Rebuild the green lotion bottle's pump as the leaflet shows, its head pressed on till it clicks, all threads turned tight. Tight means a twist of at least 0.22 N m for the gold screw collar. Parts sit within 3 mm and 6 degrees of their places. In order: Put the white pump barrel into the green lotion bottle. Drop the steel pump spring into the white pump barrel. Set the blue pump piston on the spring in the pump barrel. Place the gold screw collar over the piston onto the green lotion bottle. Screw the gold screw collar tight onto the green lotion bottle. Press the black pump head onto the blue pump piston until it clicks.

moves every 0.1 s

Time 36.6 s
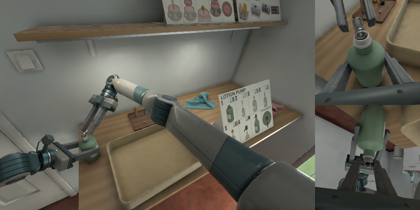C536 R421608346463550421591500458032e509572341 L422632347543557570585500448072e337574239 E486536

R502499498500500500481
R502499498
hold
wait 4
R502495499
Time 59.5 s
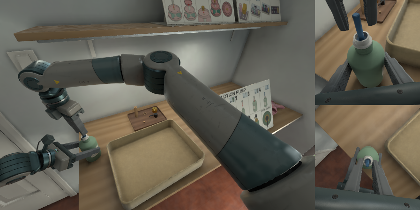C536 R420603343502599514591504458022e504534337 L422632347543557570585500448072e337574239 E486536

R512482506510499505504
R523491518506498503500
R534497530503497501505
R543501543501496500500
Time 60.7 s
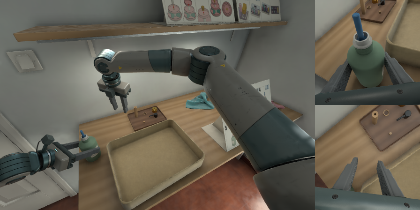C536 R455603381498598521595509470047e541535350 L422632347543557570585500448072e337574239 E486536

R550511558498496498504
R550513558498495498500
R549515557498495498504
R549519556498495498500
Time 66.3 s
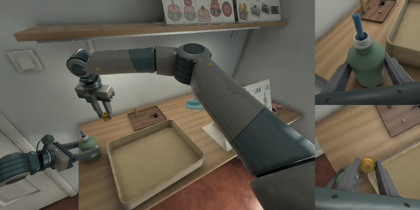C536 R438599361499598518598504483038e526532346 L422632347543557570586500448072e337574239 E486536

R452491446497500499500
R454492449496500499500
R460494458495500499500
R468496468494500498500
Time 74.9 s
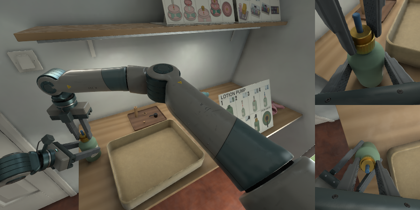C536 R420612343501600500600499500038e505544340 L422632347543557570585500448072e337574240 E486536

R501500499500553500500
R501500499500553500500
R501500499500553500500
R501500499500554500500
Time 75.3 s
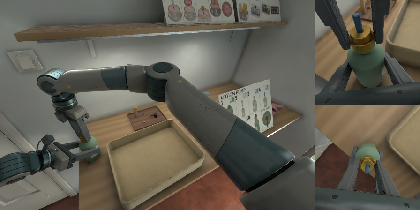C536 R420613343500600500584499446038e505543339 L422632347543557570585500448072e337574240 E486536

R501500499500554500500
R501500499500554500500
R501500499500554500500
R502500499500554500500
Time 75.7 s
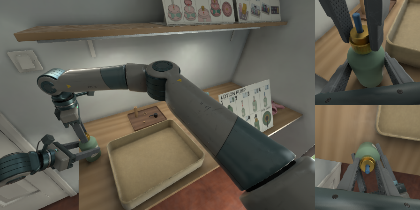C536 R420613343500600500547499412038e505542339 L422632347543557570585500448072e337574239 E486536

R502500499500554500500
R502500499500553500500
R502499499500553500500
R502500499500553500500
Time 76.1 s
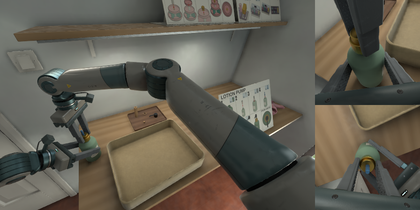C536 R420613343500600500492500400038e505540339 L422632347543557570585500448072e337574240 E486536

R502500499500554500500
R502500499500554500500
R502500499500554500500
R502500499500554500500
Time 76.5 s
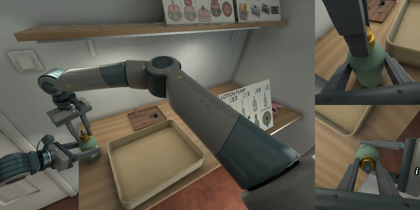C536 R420613343500600500439500421038e505539339 L422632347543557570585500448072e337574240 E486536

R502500499500554500500
R502500499500554499500
R501500499500553499500 L501500500499500500500
R501500499500553499500
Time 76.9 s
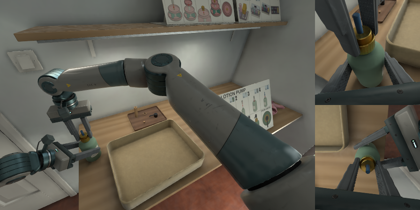C536 R420613343500600500403500474038e505537338 L422632347543557570585500448072e337574240 E486536

R502500498500553500500
R502500498500554500500
R502500498500554500500
R501500498500554500500
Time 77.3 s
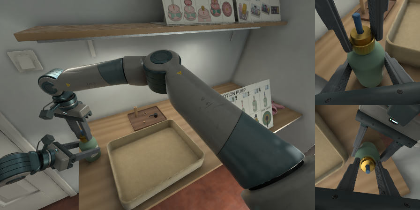C536 R420613343500600500403500524038e505534338 L422632347543557570585500448072e337573240 E486536

R501500498500554500500
R501500498500554500500
R501500498500554500500
R501500498500553500500
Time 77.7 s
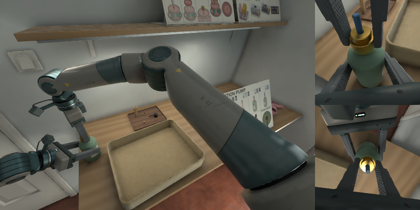C536 R420613343500600500432500573038e504532337 L422632347543557570585500448072e337573240 E486536

R501500498499547500500
R501500498499533500500
hold
hold
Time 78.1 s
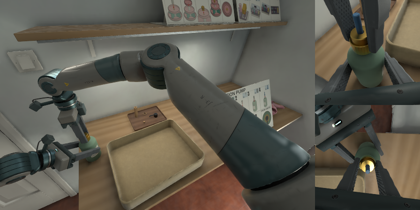C536 R420613343500600500468500595038e504530336 L422632347543557570585500448072e337573240 E486536

hold
R501499498500500500500
hold
hold
R501499498500499500510
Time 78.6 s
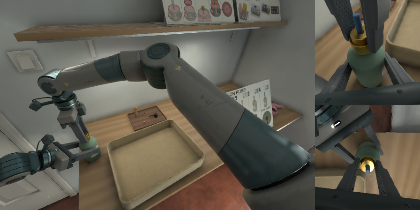C536 R420613343500600500469500595043e504530336 L422632347543557570585500448072e337573240 E486536

R501499498500499500509
hold
R501499500
R501499500500492500500
R501500500500471500500
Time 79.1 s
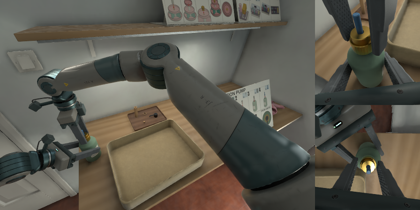C536 R420613343500600500469500595047e504530336 L422632347543557570585499448072e337573240 E486536

R501499500500449500500
R501499500500433500500
R501499499500427500500
R502499499500425500500
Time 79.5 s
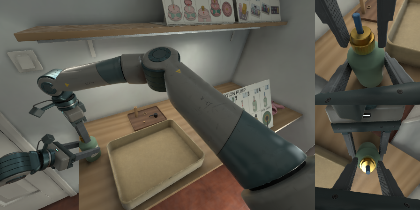C536 R420613343500600500426500567047e504533337 L422632347543557570585499448072e337573240 E486536

R501499499500424500500
R502499500500423500500
R501499500500423500500
R501500500500423500500
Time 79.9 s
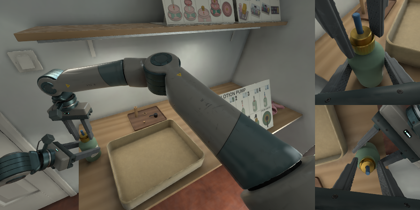C536 R420613343500600500402500482047e505537338 L422632347543557570585499448072e337573240 E486536

R501499500500424500500
R501499499499424500500
R501499499499424500500
R501499499500423500500
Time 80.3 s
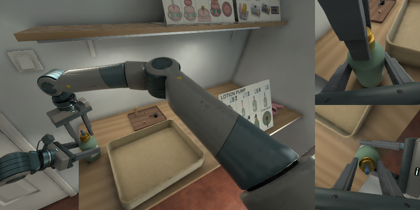C536 R420613343501600500437500422047e505540339 L422632347543557570585499448072e337573240 E486536

R501499499500423501500
R502499499500423501500
R502499499500424500500
R501499500500424500500
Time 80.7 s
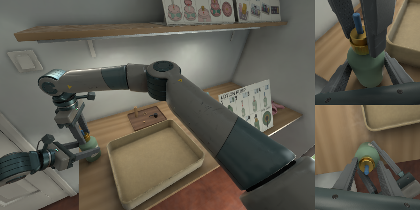C536 R420613343500600500525500403047e505542340 L422632347543557570585499448072e337573240 E486536

R501499500500424500500
R501500499500423500500
R501499499500423500500
R501499499500423500500
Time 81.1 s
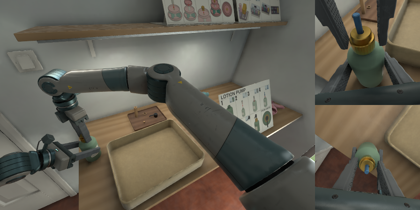C536 R420613343500600500588500452047e505544340 L422632347543557570585499448072e337573240 E486536

R501499499500424500500
R501499499500424500500
R501499500500424500500
R501499500500423500500
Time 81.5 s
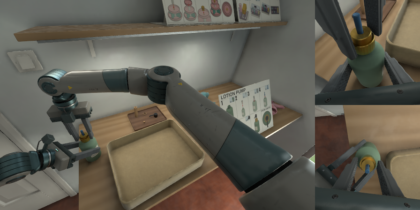C536 R420613343500600500595500531047e505546340 L422632347543557570585499448072e337573240 E486536

R501499500500423500500
R501499499500423500500
R501499499500432500500
R501499499500453500500
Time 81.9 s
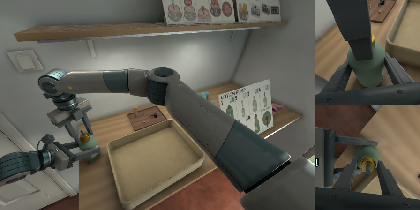C536 R420613343500600500543500590047e505547340 L422632347543557570585499448072e337573240 E486536

hold
hold
R502499499500497500484
hold
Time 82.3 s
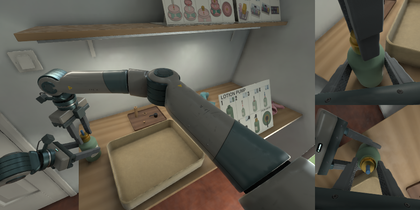C536 R420613343500600500522500597038e505548340 L422632347543557570585499448072e337573240 E486536

hold
R501499499
R501499499500509500500
R501499499500530500504
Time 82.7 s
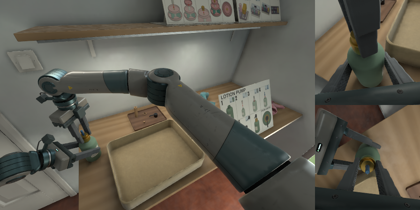C536 R420613343500600499523500597038e505548340 L422632347543557570585500448072e337573240 E486536

R501499499500552500500
R501500499500567500500
R501500499500574500500
R501500499500576500500
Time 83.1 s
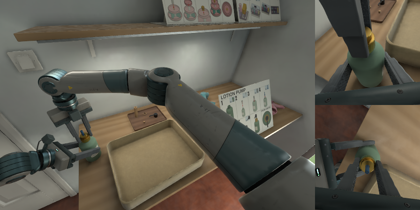C536 R420613343500600499568500574038e505547340 L422632347543557570585500448072e337573240 E486536

R501500499500577500500
R501500499500577500500
R501500499500577500500
R501500499500577500500
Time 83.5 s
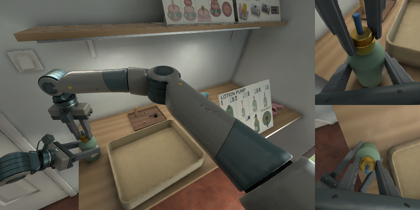C536 R420613343500600500600500501038e505546340 L422632347543557570585500448072e337573240 E486536

R501500499500577500500
R501500499500577500500e498494498
R501500499500577500500
R501500499500578500500
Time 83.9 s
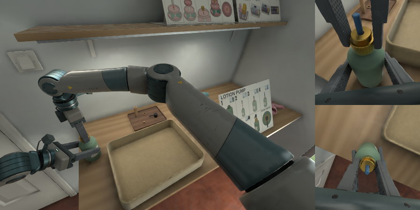C536 R420613343500600500561500420038e505544340 L422632347543557570585499448072e337573240 E486536

R501500499499578500500
R501500499499578500500
R501500499499577500500
R501500499500577500500
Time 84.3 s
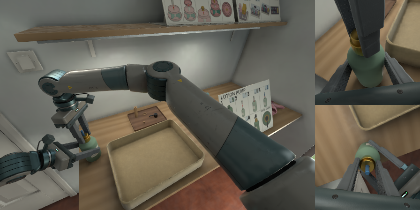C536 R420614343500600500482500402038e505542339 L422632347543558570585500448072e337573240 E486536

R501500499500577500500
R501500499500577500500
R501500499500577500500e497490496
R501500499500577500500
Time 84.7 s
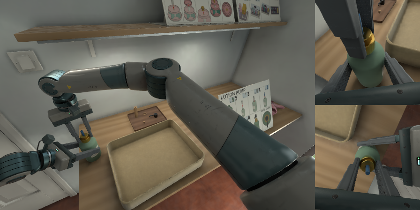C536 R420614343500600500422500438038e505540339 L422632347543558570585500448072e337573240 E486536

R501500499500578500500
R501500499500578500500
R501500499500578500500
R501500499500577500500
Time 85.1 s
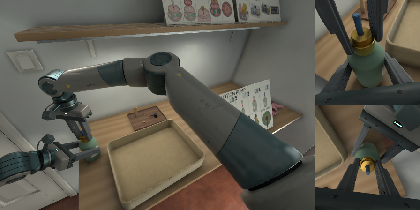C536 R420614343500600500404500526038e504535338 L422632347543557570585500448072e337573240 E486536

R501500499500577500500
R501500499500577500500
R501500499500569500500
R501499499500548500500
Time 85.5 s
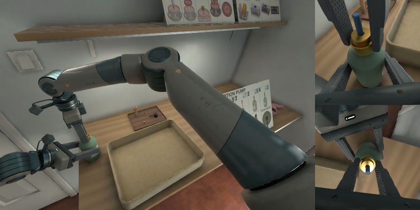C536 R420614343500600500453500588038e504532336 L422632347543557570585500448072e337573240 E486536

hold
hold
hold
hold
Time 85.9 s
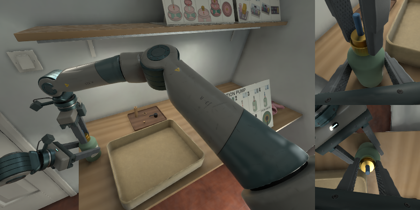C536 R420614343500600500473500596038e504531336 L422632347543557570585500448072e337573240 E486536

hold
R502499499500500500510
R502499499500500500509
hold
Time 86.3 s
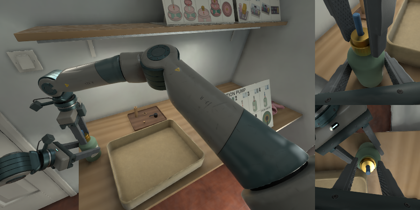C536 R420614343500600500474500596047e504531336 L422632347543558570585500448072e337573240 E486536

hold
R501499499500492500500
R501499499500471500500
R501499499500450500500
R501499500500434500500
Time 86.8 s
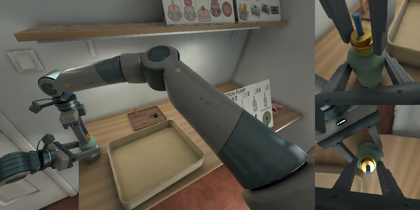C536 R420614343500600500453500588047e504532336 L422632347543558570585500448072e337573240 E486536

R501499500500428500500
R501500499500425500500
R501499499500425501500
R501499499500424501500
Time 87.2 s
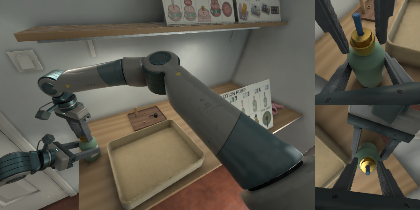C536 R420614343500600500404501529047e504536338 L422632347543558570585500448072e337573240 E486536

R501499500500424501500
R501499500500424500500
R502499500500433500500
R501500499500454500500
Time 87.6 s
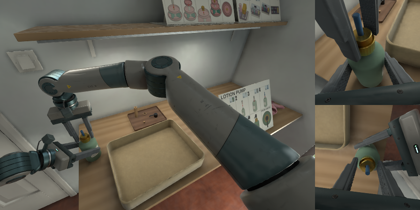C536 R420614343500600500412500452047e505539339 L422632347543558570585500448072e337573240 E486536

hold
hold
R501499499500497500483
hold
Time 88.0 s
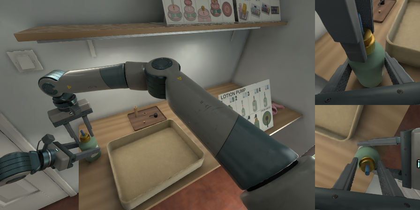C536 R420614343500600500425500434038e505540339 L422632347543558570585500448072e337573240 E486536

hold
hold
R501499499500507500500
R501499499500523500500
R501499499500540500500
